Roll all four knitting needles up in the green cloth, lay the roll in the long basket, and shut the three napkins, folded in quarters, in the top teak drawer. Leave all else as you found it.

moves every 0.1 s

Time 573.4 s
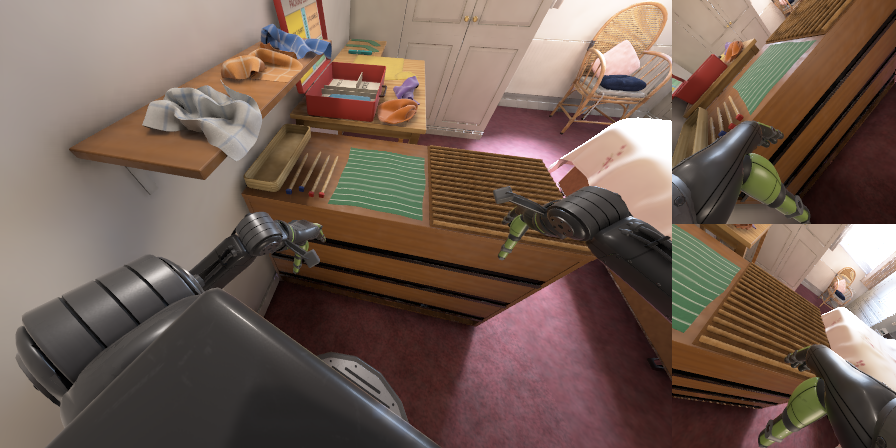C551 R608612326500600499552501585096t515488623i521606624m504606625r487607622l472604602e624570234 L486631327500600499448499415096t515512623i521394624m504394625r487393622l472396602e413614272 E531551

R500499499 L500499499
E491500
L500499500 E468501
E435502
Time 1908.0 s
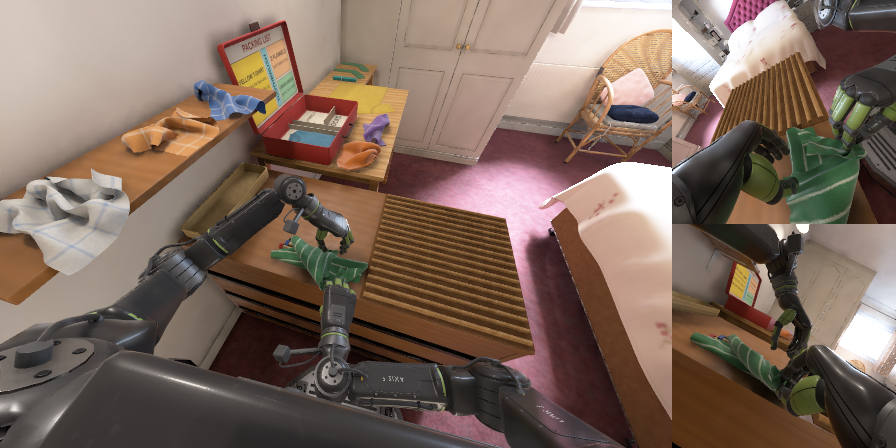C550 R496645312493576564521438576000t515547621i521558626m504554624r487551622l473553609e571622255 L498636339499599489400499507033t515477625i521429625m504429625r488429622l472427609e420602301 E512550

hold
L501499499500501500500
hold
hold
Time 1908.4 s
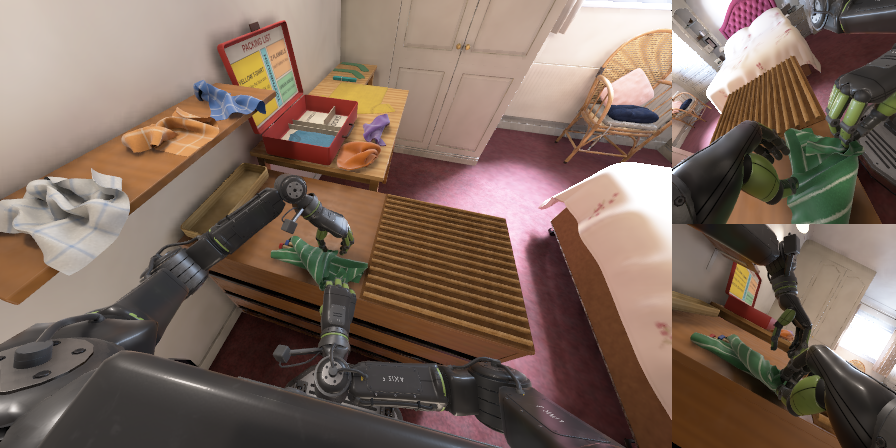C550 R496645312493576564521438576000t515547621i521558626m504554624r487551622l473553609e571622255 L498636339499599490401500511033t515477625i521429625m504429625r488429622l472427609e420602302 E512550

L498500498501501501500t500502500i500498500m500498500r500498499l500498500
L496502497501503502500t500504500i500496500m500496500r500496499l500496500
L494504496501504502500
L493504496501504502500t500504500i500496500m500497500r500496500l500496500
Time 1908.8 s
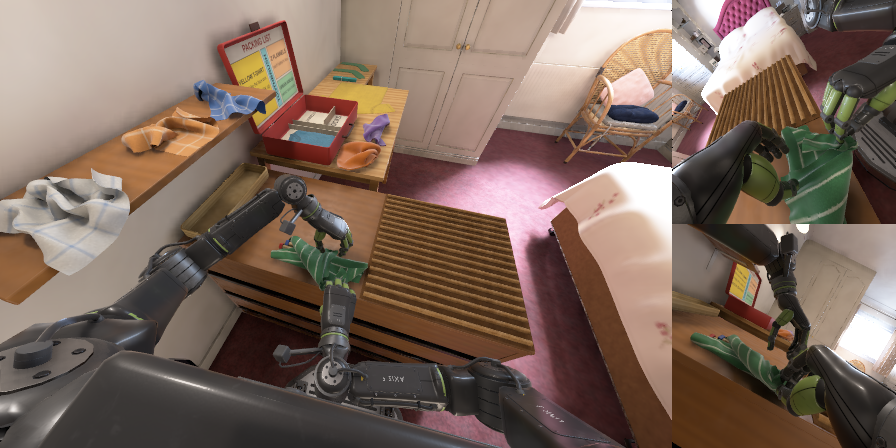C550 R496645312493576564521438576000t515547621i521558626m504554624r487551622l473553609e571622255 L496638339497600491401498514040t515480625i521426625m504425625r488425621l472423609e419602302 E512550

L494505496501503503500m500498500
L496505497501502503500
L499505498
L500505499501501501500
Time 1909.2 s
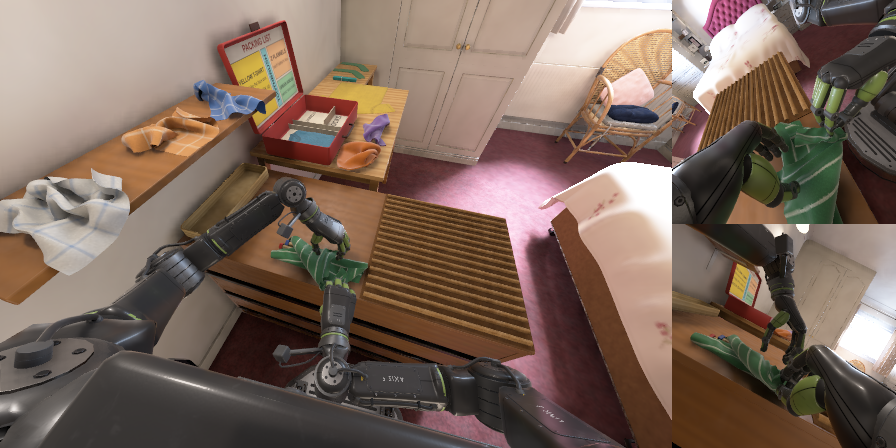C550 R496645312493576564521438576000t515547621i521558626m504554624r487551622l473553609e571622255 L494640338493599492402495518044t515483625i521423625m504424625r488423621l472421609e419602301 E512550

L501505499
L501505499500500501500
L501505499
L501505499
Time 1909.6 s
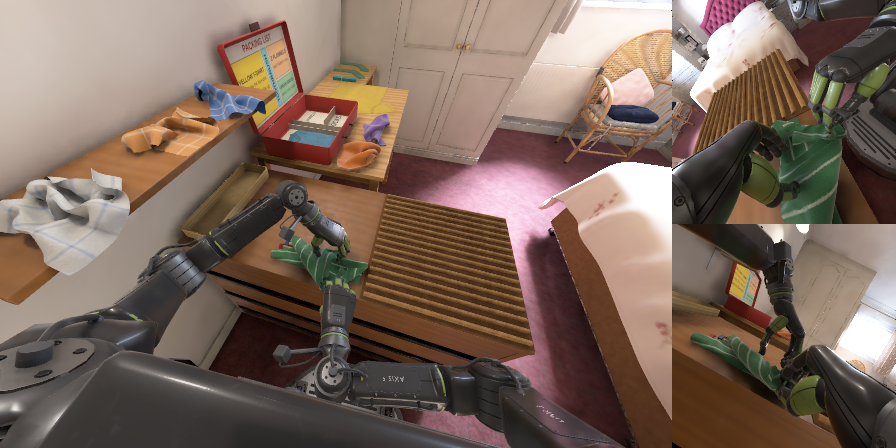C550 R496645312493576564521438576000t515547621i521558626m504554624r487551622l473553609e571622255 L494643338492599492402493518044t515483625i521423625m504423625r488423621l472421609e419602301 E512550

L501504499501500501500
L500504499
L501503499
L501502499
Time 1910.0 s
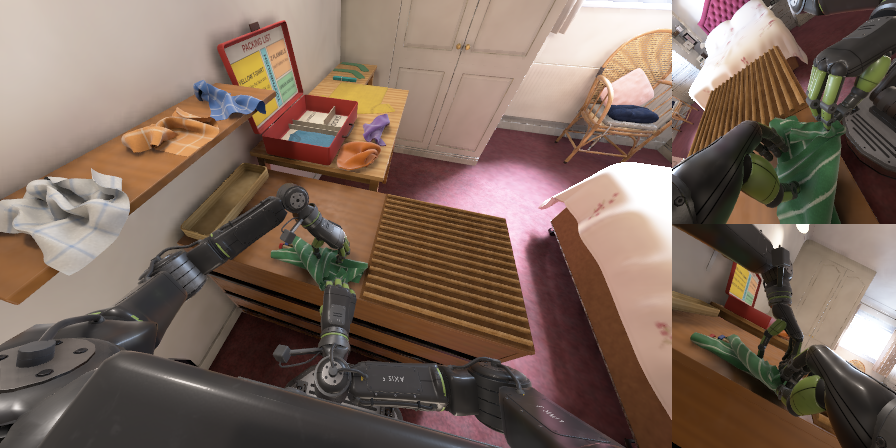C550 R496645312493576564521438576000t515547621i521558626m504554624r487551622l473553609e571622255 L494645338491599493402492518044t515483625i521423625m504423625r488423621l472421609e420603301 E512550

hold
hold
hold
L500499499500500501500t500499500i500501500m500501500r500501500l500501500
Lt500498500i501500500r500504500l500504500
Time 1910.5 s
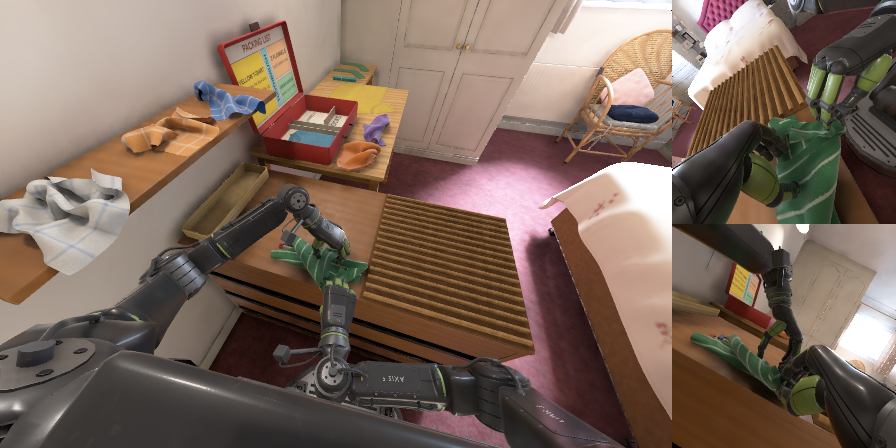C550 R496645312493576564521438576000t515547621i521558626m504554624r487551622l473553609e571622255 L494646338491599493402492518044t515483625i521423625m504424625r488423621l472421609e420603301 E512550

L499500500500500502500t501491499i500503500m500502500r500506500l500506500
Lt501484497i500507499m500504499
L499500500501499502500t502479495i499511498m500506499r500503500l501503500
L499499499501499502500t501484496i500510499m500506499r500503500l501503500
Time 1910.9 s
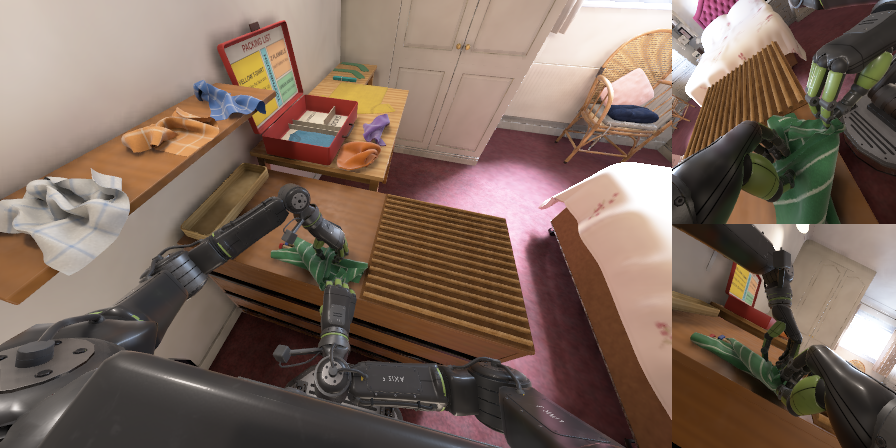C550 R496645312493576564521438576000t515547621i521558626m504554624r487551622l473553609e571622255 L493646338488599494402489517017t516464621i521433624m504429624r488429621l472427609e420603301 E512550

L499499499500500502500i500506499m500505499r500504500l500504500
L499499499500501502500t500499501i500503500m500504500r500505500l500505500
Lt499504502i500500501r500505500l500505500
L499499499501500502500t499505502r500504500l500504500
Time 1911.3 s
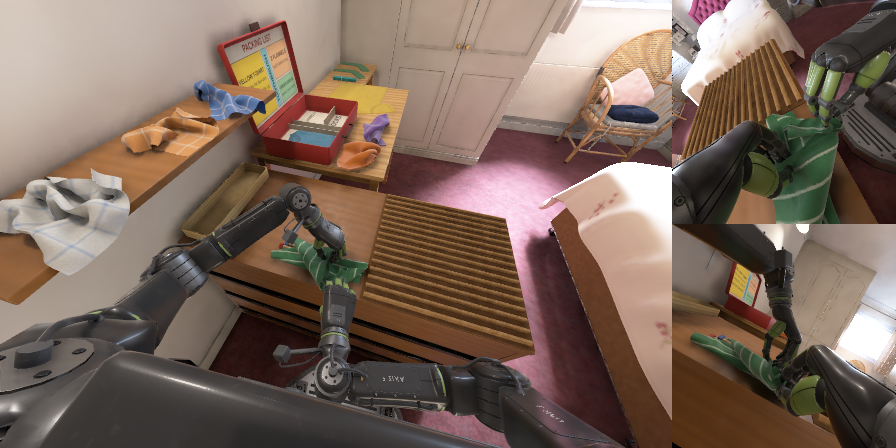C550 R496645312493576564521438576000t515547621i521558626m504554624r487551622l473553609e571622255 L493646338486599494403487518011t516462622i521436624m504434624r488435621l472433609e420602301 E512550

Lt499505502r500504500l500504500
L499499500500500502500
L498499500t500503501m500501501r500500501l500501500
L499498500500500501500t500505502i500500501m500502501r500497500l500497500
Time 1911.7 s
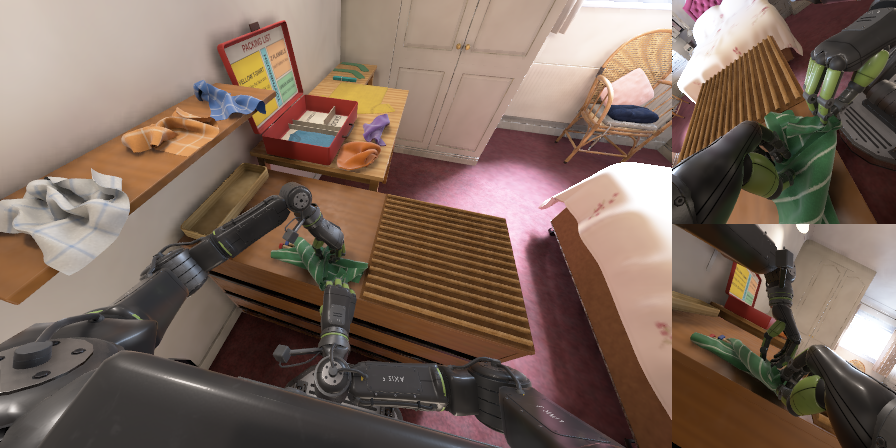C550 R496645312493576564521438576000t515547621i521558626m504554624r487551622l473553609e571622255 L492646338483598494403484518016t515466623i521436625m504434625r488437622l472436609e420602302 E512550

L499498499501500501500t500498500i500501500m500499500r500501500l500501500
L499499499t501490497i500505498m500502499r500503500
Lt502483494i500509497m500504498l500503500
L499499500t501486495r500502500
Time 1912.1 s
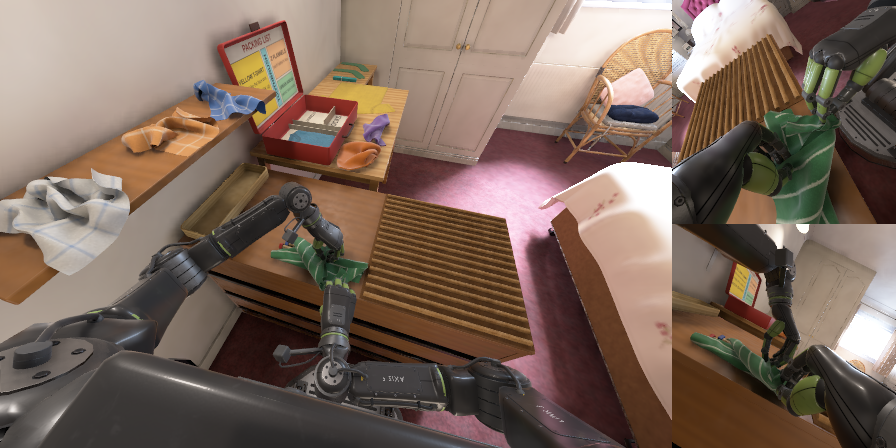C550 R496645312493576564521438576000t515547621i521558626m504554624r487551622l473553609e571622255 L491646338482598495403484518001t516456620i521442623m504438624r488440622l472438609e420602302 E512550

Lt501491497i500505499
L499498499
L499498499i499506498m500502500r500501500l500501500
L499499499t501493497
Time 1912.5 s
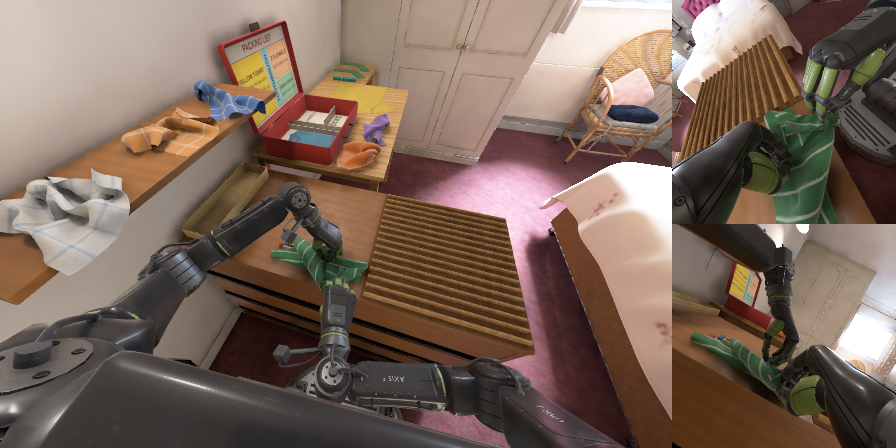C550 R496645312493576564521438576000t515547621i521558626m504554624r487551622l473553609e571622255 L491646338482598495403484518000t516455620i521441624m504439623r488441622l472438609e419601302 E512550

Lr500501500l500502500
L500499499i500507498m500501500r500501500
hold
L500499499t501492497m500501500
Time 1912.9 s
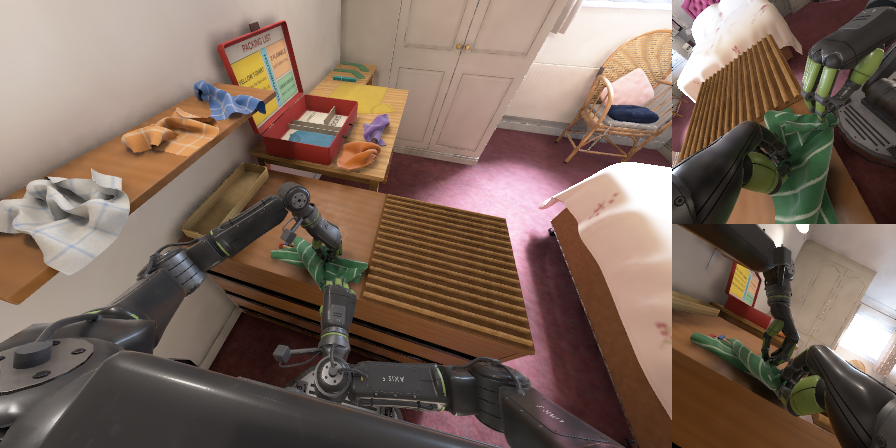C550 R496645312493576564521438576000t515547621i521558626m504554624r487551622l473553609e571622255 L490646338482598495403484518000t516454621i521441624m504440624r488442622l472440609e419601302 E512550

Lr500501500
Li500508498m500502500
Lr500501500l500501500
Lt501491497
Li499508497m500502499r500501500l500501500
Li499509497l501501500
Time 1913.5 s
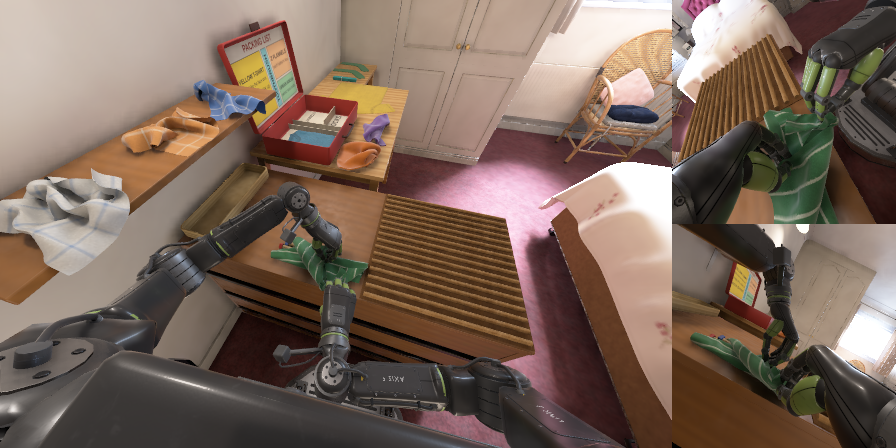C550 R496645312493576564521438576000t515547621i521558626m504554624r487551622l473553609e571622255 L490646338482598495403484518000t516454621i521441625m504441624r488443622l472441609e419601302 E512550

Lt501490496m500503499r500502500l501501500
hold
Li499510497l500501500
hold
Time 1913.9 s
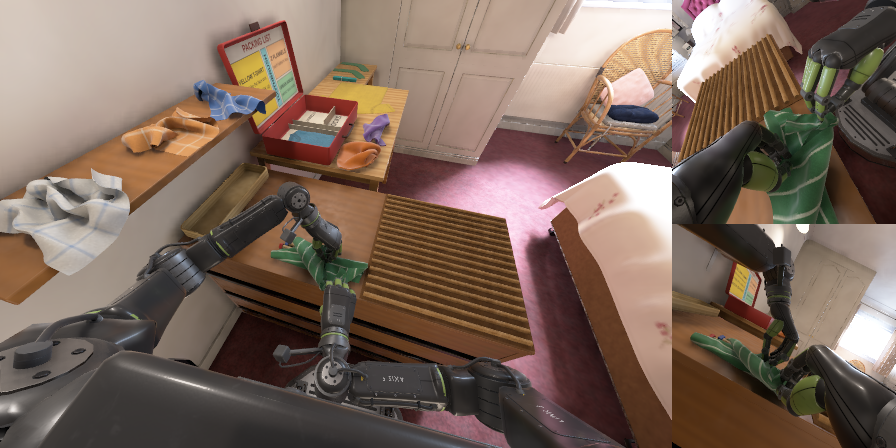C550 R496645312493576564521438576000t515547621i521558626m504554624r487551622l473553609e571622255 L490646338482598495403484518000t516454621i521441625m504442624r488445622l473442609e419601302 E512550

Ll500501500
Lt501489495i499511496
hold
hold
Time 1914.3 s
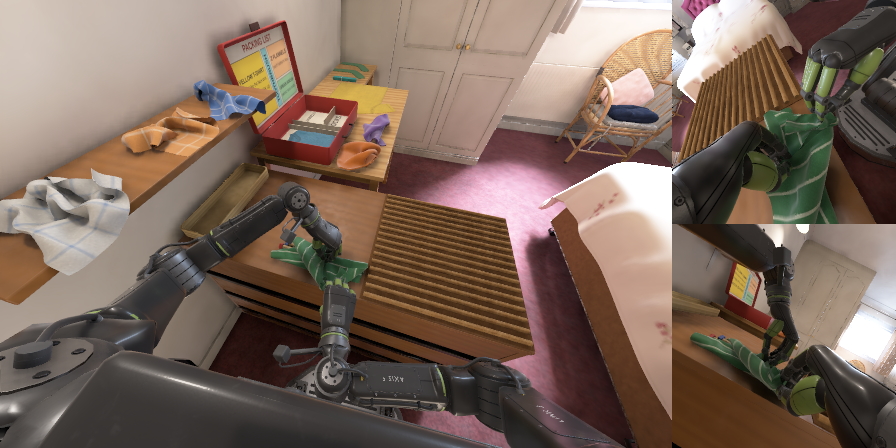C550 R496645312493576564521438576000t515547621i521558626m504554624r487551622l473553609e571622255 L490646338482598495403484518000t515454621i521441625m504442624r488445622l473443609e419601302 E512550

L500497499
L499495500
L499494500
L500493499
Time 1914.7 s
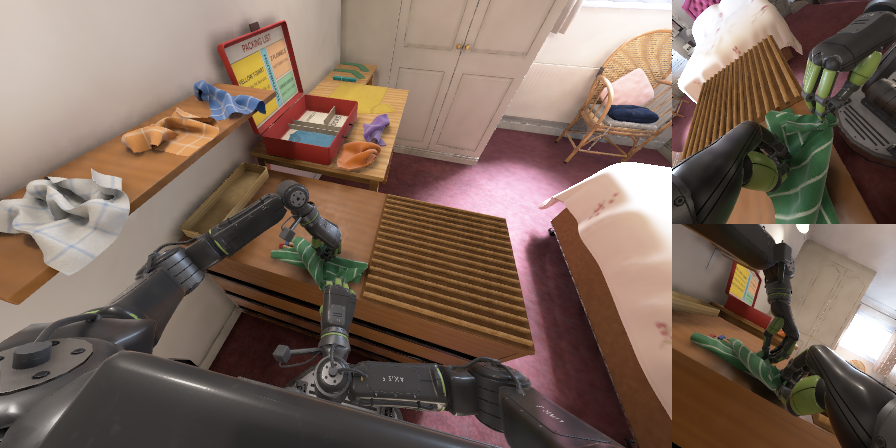C550 R496645312493576564521438576000t515547621i521558626m504554624r487551622l473553609e571622255 L490644339482598495403484518000t515454621i520441625m504442624r488445622l473443609e419601302 E512550

L500493499
L500493499
L500493499
L500493499
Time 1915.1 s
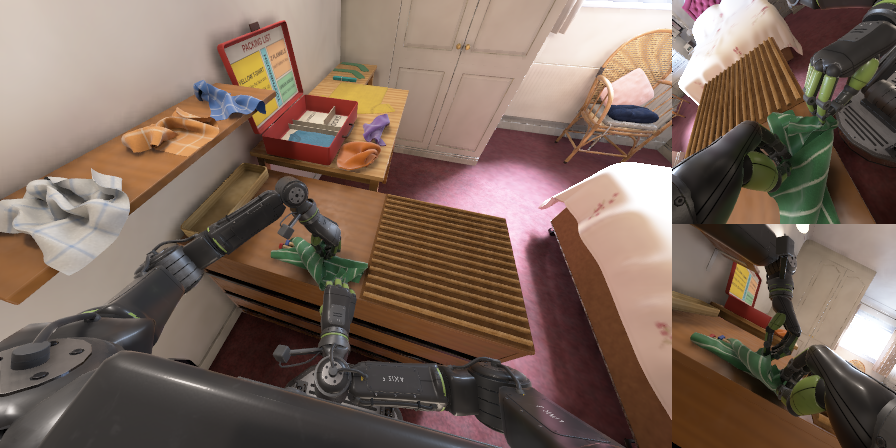C550 R496645312493576564521438576000t515547621i521558626m504554624r487551622l473553609e571622255 L490642339482598495403484518000t515454621i520441625m504442624r488445622l473443609e418600302 E512550

L500494499
L500495499
hold
hold
hold
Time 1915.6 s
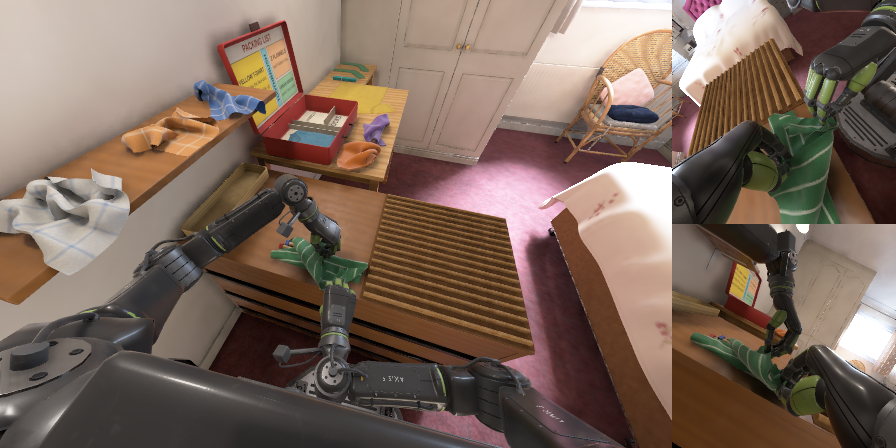C550 R496645312493576564521438576000t515547621i521558626m504554624r487551622l473553609e571622255 L489640339482598495403484518000t515454621i520441625m504442624r488445622l473443609e418600303 E512550

Le503503499
Le509511495
L501499499e513516492
L501499499500500501500e515517491
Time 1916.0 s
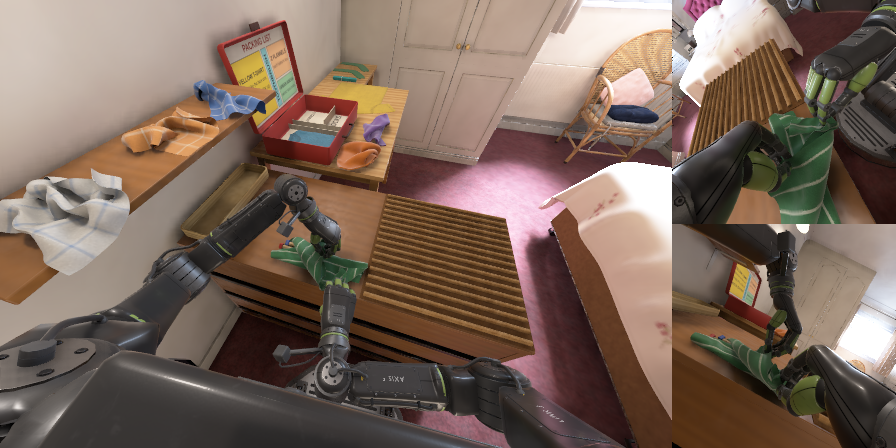C550 R496645312493576564521438576000t515547621i521558626m504554624r487551622l473553609e571622255 L490640339483598495403484518000t515454621i520441625m504442624r488445622l473443609e421604301 E512550

L500499499e515515492
Le509509495
hold
hold
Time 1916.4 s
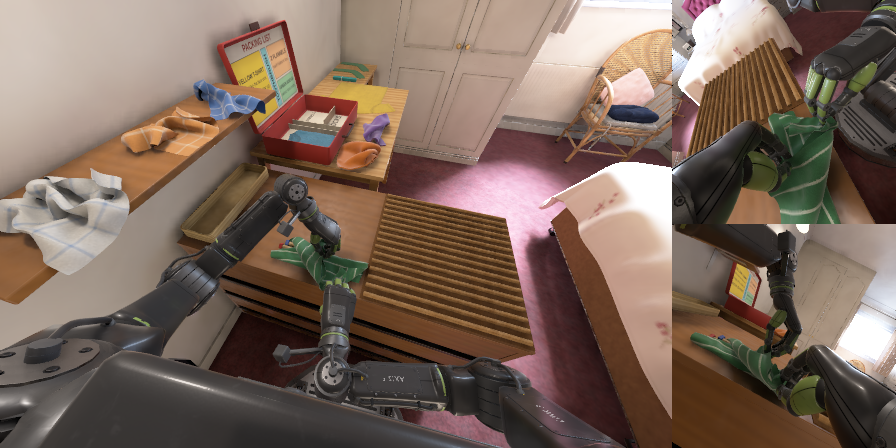C550 R496645312493576564521438576000t515547621i521558626m504554624r487551622l473553609e571622255 L489640339482598494403483518000t515454621i520441625m504442624r488445622l473443609e425608298 E512550

hold
R500498499500500501500 L499496499500497499500
R500497500 L498494499499493498500
R500496501500499501500 L497492499498491497500
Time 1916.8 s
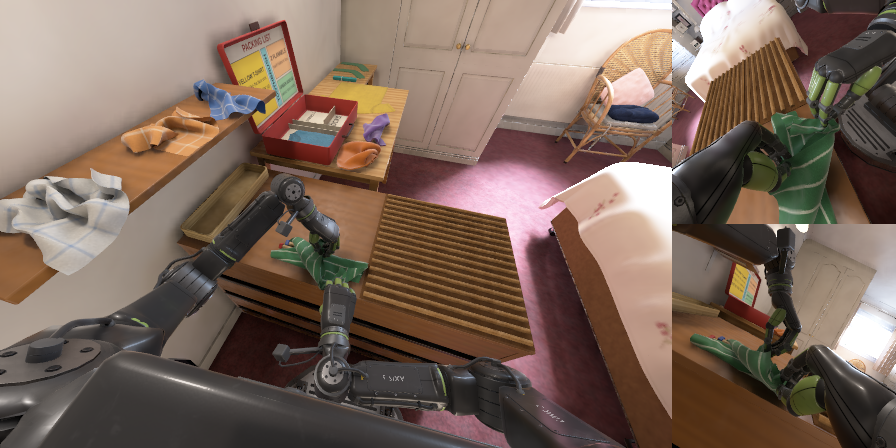C550 R495644312492576564521439576000t515547621i521558626m504554624r487551622l473553609e571622255 L489639339484598492402485512000t515454621i520441625m504442624r488445622l473443609e424608298 E512550

R499495501500499501500 L496491499498490497500
R499495502499499502500 L496491499497489497500
R499494502 L496490499497488496500
R500494502500499501500t503518491 L495490499498487496500
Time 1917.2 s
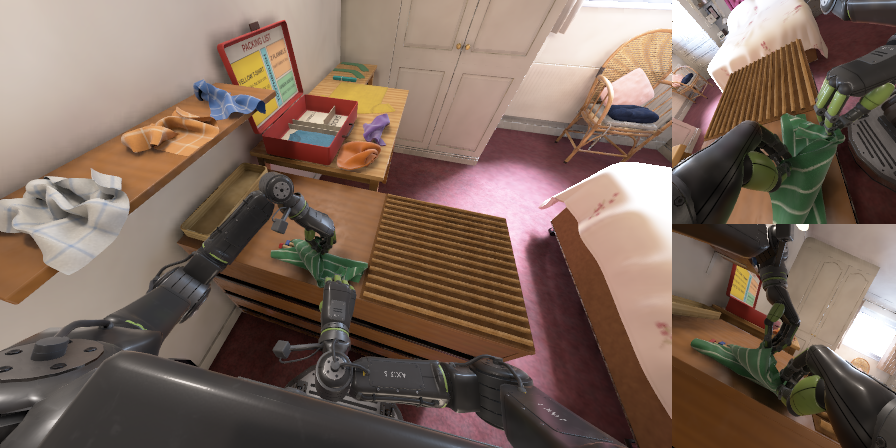C550 R495643313489577563521440577000t515547621i521558626m504554624r487551622l473553609e572622256 L487635338492599486401491495000t515454621i520441625m504442624r488445622l473443609e421609295 E512550

R500495501500499502500 L494491498498487496500
R500496500499499502500 L495493498498487496500
R499497500 L495494498498487496500
R499498500500499501500 L493495498498488495500
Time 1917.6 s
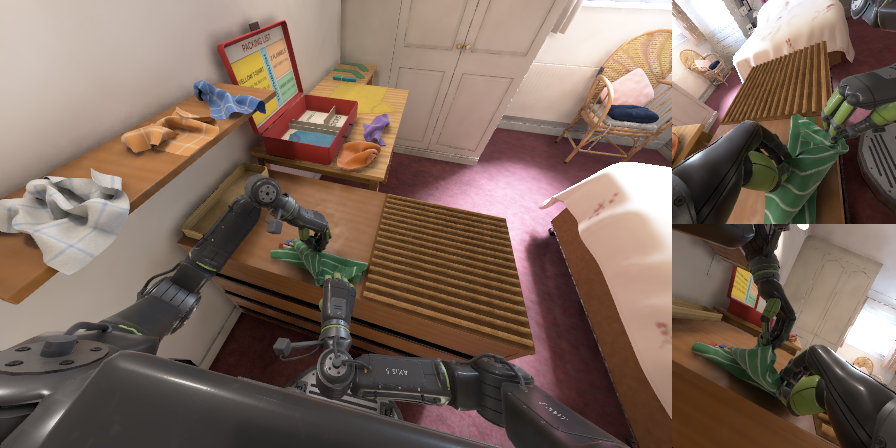C550 R494641314487577562522441578000t515547621i521558626m504554624r487551622l473553609e572622256 L485632338501598482403497475000t515454621i520441625m504442624r488445622l473443609e417610290 E512550

R499498500 L492496497499488495500
R500498500499500501500 L492497496499487495500
R500498499499500501500e501497503 L491498495500487494500
R500498499499499501500e502497503 L491498495500487494500
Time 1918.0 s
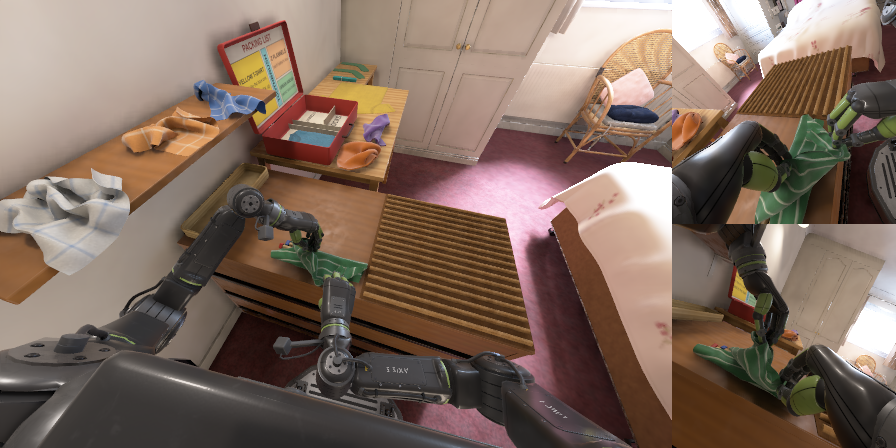C550 R494641314485578561522442579000t515547621i521558626m504554624r487551622l473553609e572621257 L482632337512598483409504459000t515454621i520441625m504442624r488445622l473443609e412613282 E512550

Re502499502 L490498495500487494500t502490496
R500498500499500501500 L489498494500487494500
L489498494501487494500
R500499500500499501500 L490498494501487494500r500501500
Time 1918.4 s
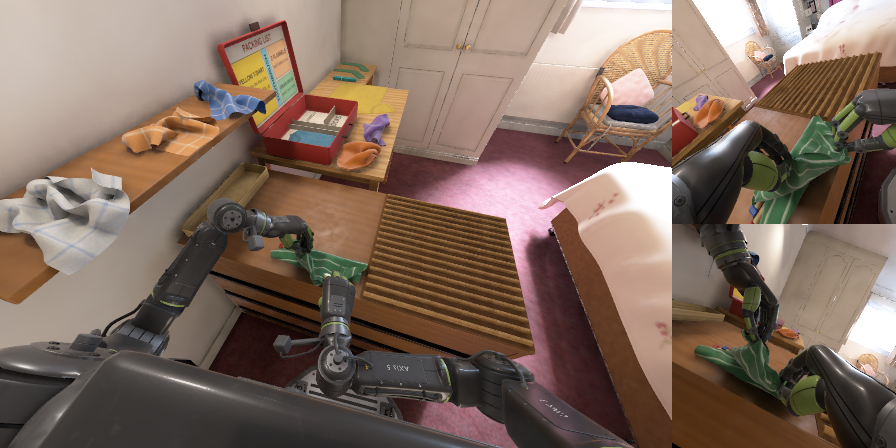C550 R493641314484578560522443579000t515547621i521558626m504554624r487551622l473553609e572621258 L477631335525596487421513440000t515453621i520441625m504442624r488445622l473443609e407615272 E512550

R500499500500499501500 L491499493501487494500e497508470
L491499493502488494500m500503499
R500499500500500501500 L492500493502489495500
L492501493503489495500
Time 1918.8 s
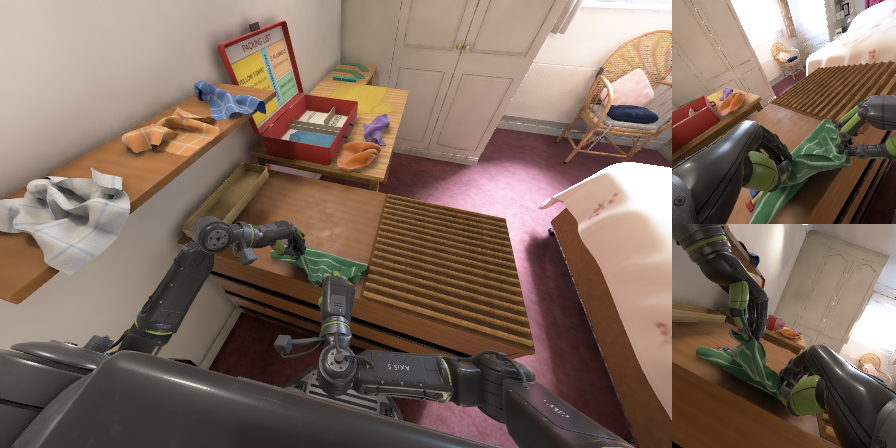C550 R493641315483578560522444580000t515547621i521558626m504554624r487551622l473553609e573621258 L473631332535594496435521427000t514453621i521441625m504442624r488446622l473443609e406618259 E512550

R500500499 L493502493504489495500
R500500499 L493504492505489494500
R499501499 L493505491506489494500
R499501499500499501500 L493507490507489495500l500501500
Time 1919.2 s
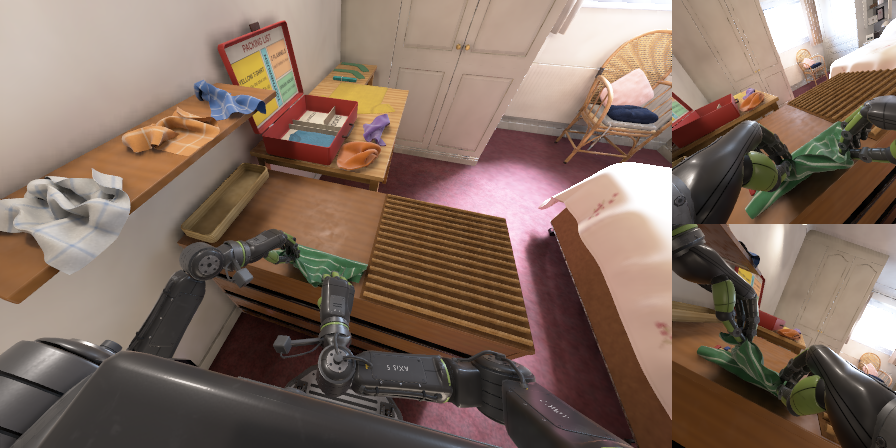C550 R493641314482578560522444580000t515547621i521558626m504554624r487551622l473553609e573621258 L470633329543590510450533420000t514453621i521441625m504442624r488446622l473443609e408620243 E512550

R499501499 L493508490508489495500
R500501500 L494509491508489495500
R499501499 L494509492508489495500
R499502499 L495509492507491496500t503490496
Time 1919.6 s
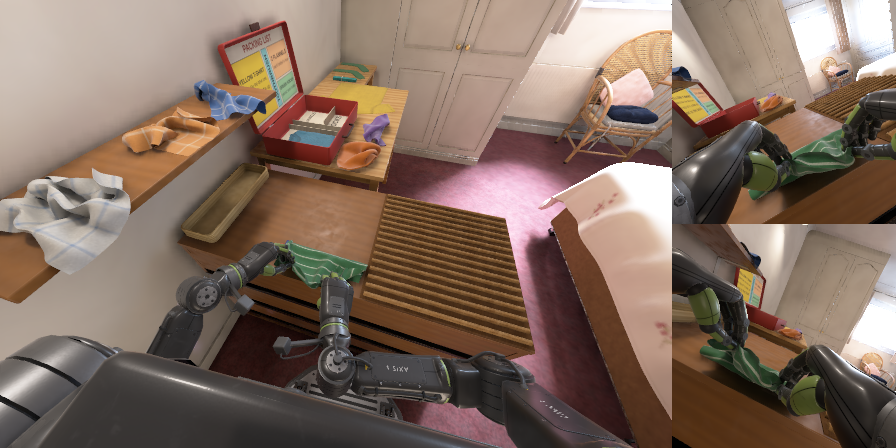C550 R492642314481578560522444580000t515547621i521558626m504554624r487551622l473553609e572621258 L467636326547584528467546418000t514453621i521441625m504442624r488446622l473444609e414620225 E512550

L495508493507492497500
R500501500 L496506495506493497500
L498504496504495498500
R501500500500500501500 L500502498502497499500
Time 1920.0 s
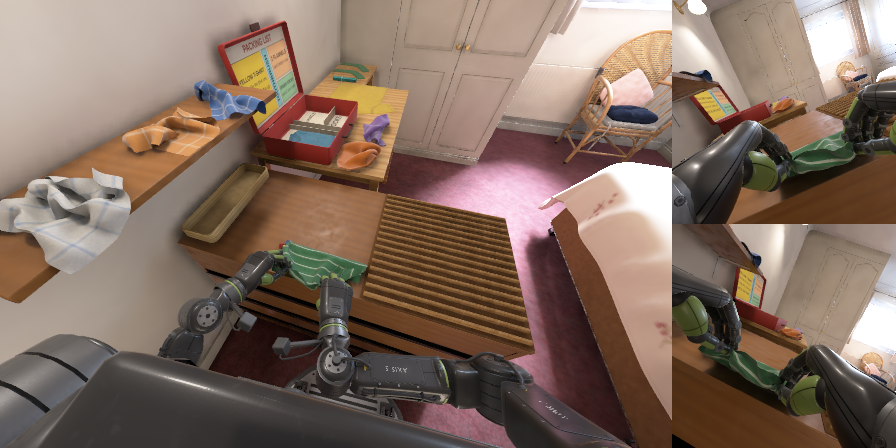C550 R493643312481578560522444580000t515547621i521558626m504554624r487551622l473553609e573622255 L466639323547580538476553419000t514453621i521441625m504442624r488446622l473444609e418618214 E512550

R501500500
L501500500
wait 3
R501500501 L501499501
hold
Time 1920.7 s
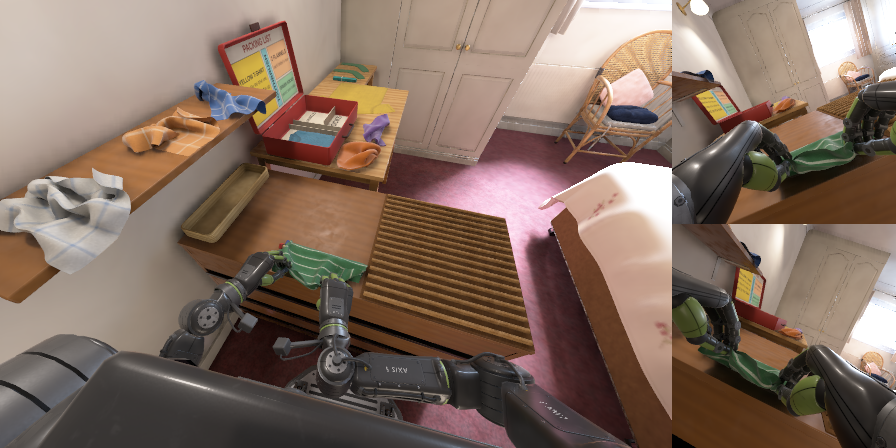C550 R493643312481578560522444580000t515547621i521558626m504554624r487551622l473553609e573622255 L466639323547580539476553419000t514453621i521441625m504442624r488446622l473444609e418618213 E512550

L501500501
hold
hold
hold
R501502500501500499500 L501501499501500500500
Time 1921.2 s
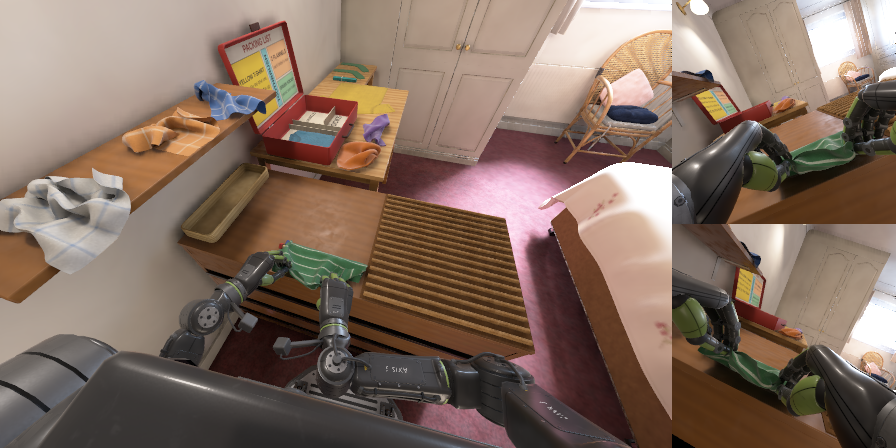C550 R493643312481578560522444580000t515547621i521558626m504554624r487551622l473553609e573622255 L466639323547580539476553419000t514453621i521441625m504442624r488446622l473444609e418618213 E512550

R501504500503500499500 L500504498502499500500
R500506499504500499500 L500506498503499499500
R500507498504500498500 L501506498504499499500
R501507498504500498500 L501507497504498499500
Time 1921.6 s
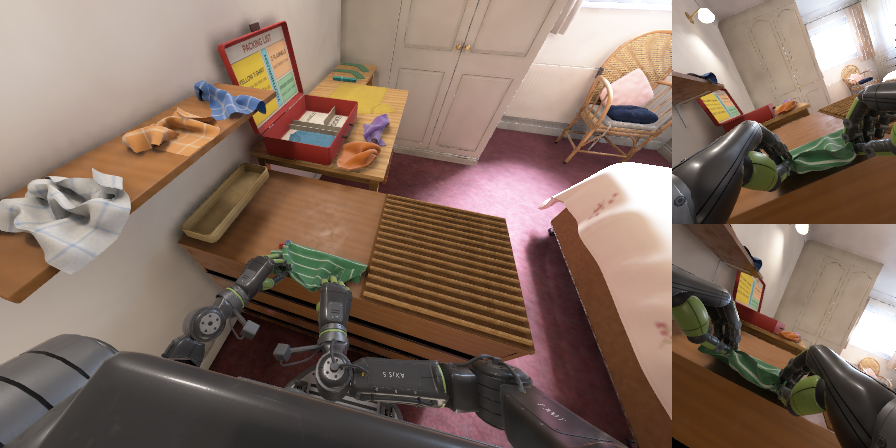C550 R493646312483575564521439576000t515547621i521558626m504554624r487551622l473553609e573622254 L466642322547577543478558421000t514453621i521441625m504442624r488446622l473444609e416616212 E512550

R501507499504501499500 L500507497504498500500
R501506499503501499500 L500507497503498500500
R501504499 L500506498503498500500e488493501
R501502500501500500500t502512495i499487495m501498499r500502500l499502500 L500505498503499500500e484492504
